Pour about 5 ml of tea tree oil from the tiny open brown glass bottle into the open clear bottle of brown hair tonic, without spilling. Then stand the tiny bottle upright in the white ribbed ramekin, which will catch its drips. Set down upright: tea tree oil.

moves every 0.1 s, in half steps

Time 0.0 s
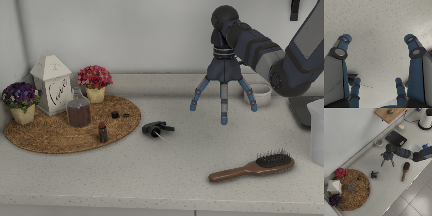C524 R538630538500600500489500401150t500414647i586500647m500586647r414500647e567588481

hold
R495500498t500504500i496500500m500496500r504500500
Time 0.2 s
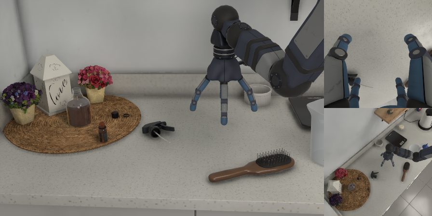C524 R538630538500600500489500401150t500414647i586500647m500586647r414500647e567588481

R486498496500498500500t500507500i493500500m500493500r507500500
R469496491500494500500t500510500i490500500m500490500r510500500
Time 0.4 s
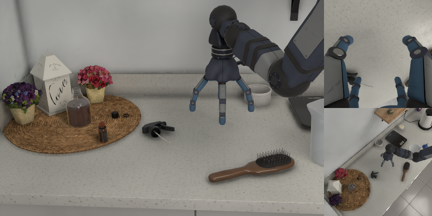C524 R537630537500600500490500401147t500418647i581500647m500581647r419500647e567588481

R449494482500490500500t500510500i490500500m500490500r510500500
R432496472500488500500t500509500i490500500m500490500r510500500
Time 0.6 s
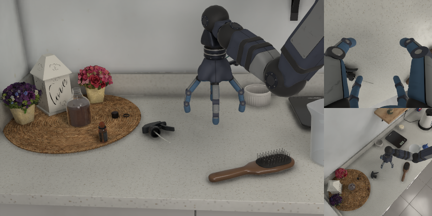C524 R529629535500600500495500400131t500427647i573500647m500573647r427500647e564587481

R418496464500486500500t500506500i490500500m500490500r510500500
R411496454500484500500t500505500i489500500m500489500r511500500
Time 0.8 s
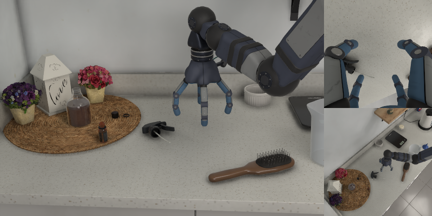C524 R520629530500600501500501400121t500431647i567500647m500567647r433500647e560586480

R411498450499484502500t500505500i489500500m500489500r511500500
R414498447499484502500t500507500i489500500m500489500r511500500
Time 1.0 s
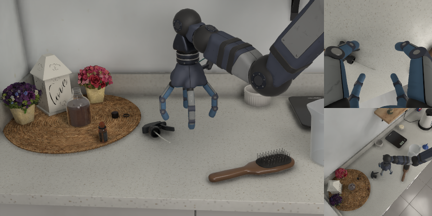C524 R510629524500600500506500400111t500434647i561500647m500561647r439500647e555585478

R416498443500484500500t500508500i489500500m500489500r511500500
R418498438500484500500t500508500i489500500m500489500r511500500
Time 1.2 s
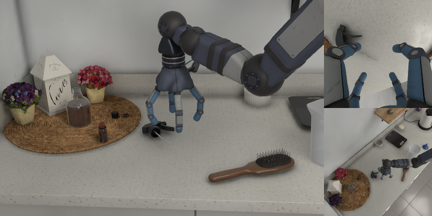C524 R504629520501600501511500401102t500438647i556500647m500556647r444500647e551584475

R422498435499484502500t500508500i489500500m500489500r511500500
R433500440499486502500t500508500i488500500m500488500r512500500
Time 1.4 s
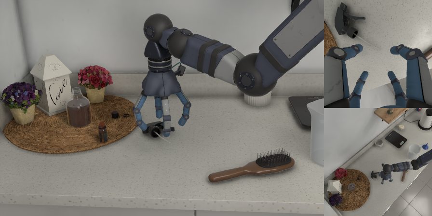C524 R493628510500600500518500402088t500444647i548500647m500548647r452500647e546583473

R446500445499488502500t500508500i488500500m500488500r512500500
R461500461499492502500t500509500i488500500m500488500r512500500
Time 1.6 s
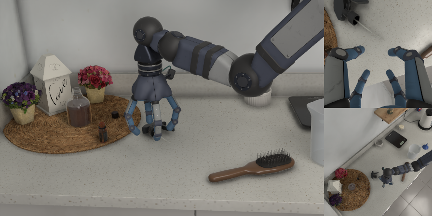C524 R488628505500600500523500403075t500449647i541500647m500541647r459500647e543582470

R475500473500496500500t500510499i488500499m500488499r512500499
R489500486t500511499i494500499m500494499r506500499
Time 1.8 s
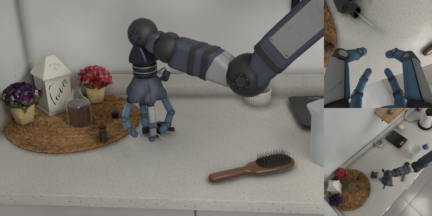C524 R485628503500600501524501403062t500456647i534500647m500534647r466500647e541581469

Rt500511500i495500500m500495500r505500500
Rt500511500i497500500m500497500r503500500
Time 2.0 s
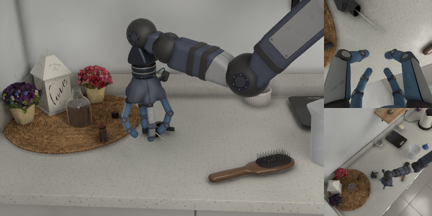C524 R485628502500600501524501403055t500461646i532500646m500532646r468500646e541581469

Rt500501500
Rt500508497i484500495m500484495r516500495
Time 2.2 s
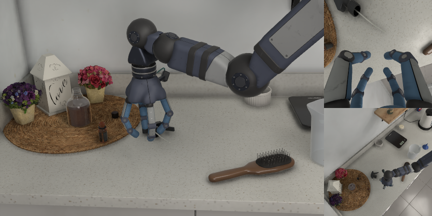C524 R485628502500600501524500403049t500465646i530500646m500530647r470500647e541581469

Rt500502500i499500500m500499500r501500500
Rt500503501 B504497500
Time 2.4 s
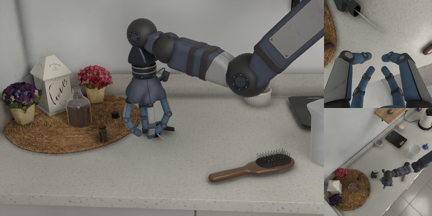C524 R485629502500600500523500403040t500469646i524500645m500524645r476500645e541581469

Rt500498501i504500501m500504501r496500501 B514490500
Rt500502501i504500501m500504501r496500501 B527482500
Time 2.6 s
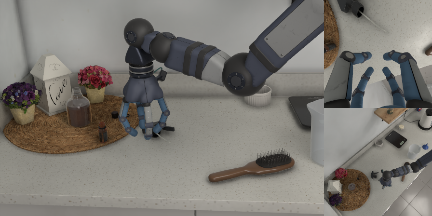C524 R482629505500600500523500403044t500468646i528500646m500528646r472500646e539581471

R497498503t500502500 B538475500
B545471500
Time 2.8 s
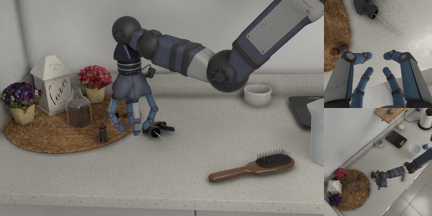C524 R474629512500600501523501403044t500470647i529500647m500529647r471500647e532581477

B547469500
B546469500
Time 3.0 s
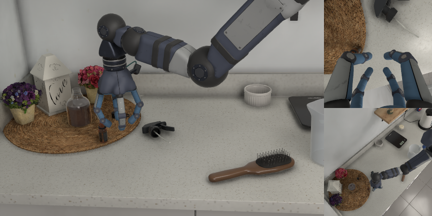C524 R466628518500600501523501403044t500470647i530500647m500530647r470500647e522581484

B541472500
B533478500
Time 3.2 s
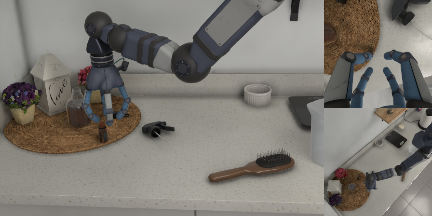C524 R455628527500600501523501403044t500470647i530500647m500530647r470500647e513581492

B522485500
B510494500
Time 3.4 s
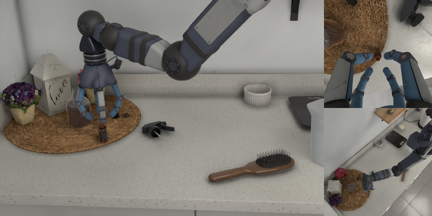C524 R452628530500600500524500403044t500470647i530500647m500530647r470500647e508581496

hold
hold
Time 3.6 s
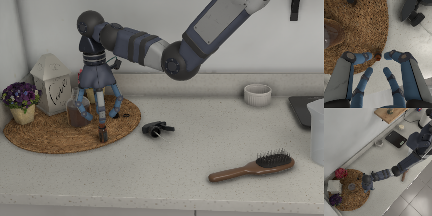C524 R452629530500600500524500403044t500470647i530500647m500530647r470500647e507581496

hold
hold
hold
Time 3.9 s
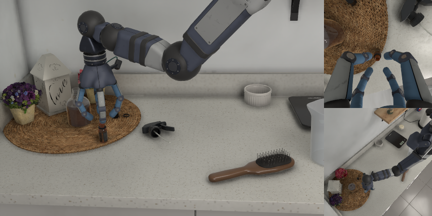C524 R452628530500600500524500403044t500470647i530500647m500530647r470500647e508581496

R500506500t500503500i497500500m500497500r503500500
R500514500t500504499i494500498m500494498r506500498
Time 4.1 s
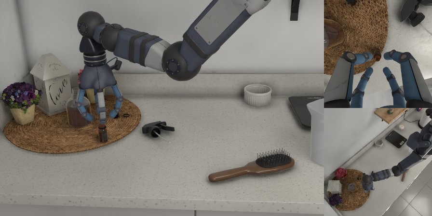C524 R452629530500600500524500403041t500472646i529500647m500529647r471500647e508581496

R499528502t500513495i480500492m500480492r520500492
R499538502t500501500i499500500m500499500r501500500
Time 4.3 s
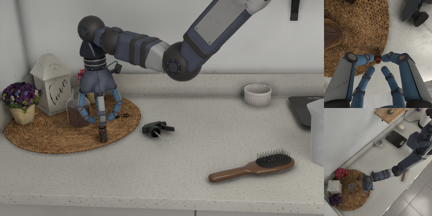C524 R452632530500600500524500403031t500476645i523500644m500523644r477500644e508581496

R499538502t500506498i492500497m500492497r508500497
R500532500t500495503i509500504m500509504r491500504
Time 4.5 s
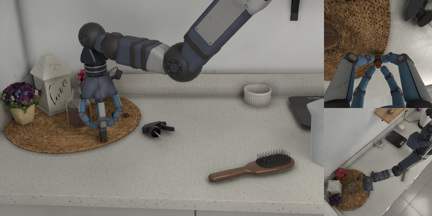C524 R452637530500600500524500403025t500478644i519500643m500519643r481500643e508582496

R500524500
R500516500i507500503m500507503r493500503
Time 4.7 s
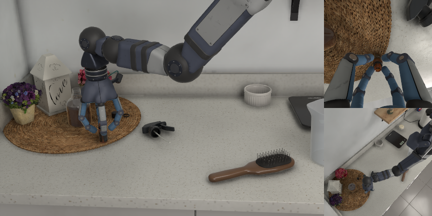C524 R452639530500600500524500403034t500475646i525500646m500525646r475500646e509582496

R499508502
hold
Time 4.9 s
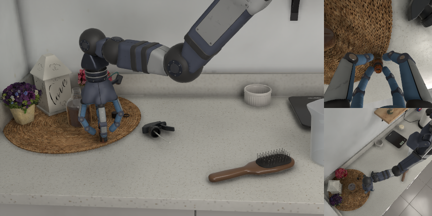C524 R452640530500600500524500403036t500474647i526500647m500526647r474500647e509582496

R500500500
hold
Rt500502500i498500500m500498500r502500500
Rt500506500i495500500m500495500r505500500
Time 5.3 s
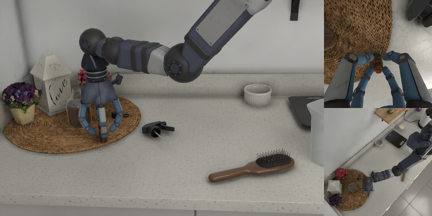C524 R452640530500600500524500403034t500475647i525500647m500525647r475500647e509582496

hold
Rt500506500i495500500m500495500r505500500
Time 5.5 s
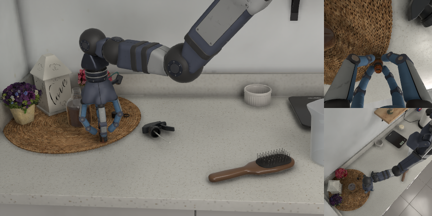C524 R452640530500600500524500403027t500479647i522500647m500522647r478500647e509582496

Rt500505500i495500500m500495500r505500500
Rt500505500i495500500m500495500r505500500
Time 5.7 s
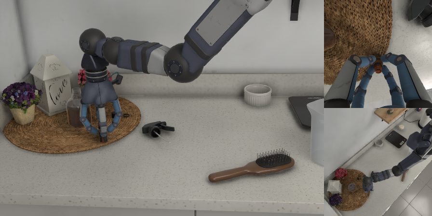C524 R452640530500600500524500403022t500482647i519500647m500520647r481500647e509582496

Ri495500500m500495500r505500500
Rt500500499i497500500m500500499r501500500
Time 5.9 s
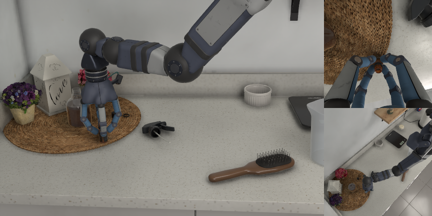C524 R452640530500600500524500403021t500483648i518500647m500519648r481500648e509582496

Rt500505497i495500497m500494497r505500497
Rt500508496i490500495m500489495r510500495
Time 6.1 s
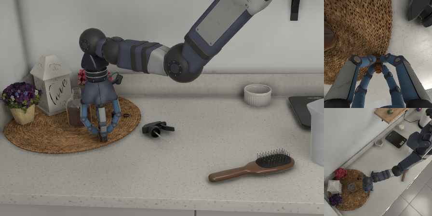C524 R452640530500600500524500403020t500483647i518500647m500519647r482500647e509582496

Rt500511495i487500493m500485493r514500493
Rt500509496
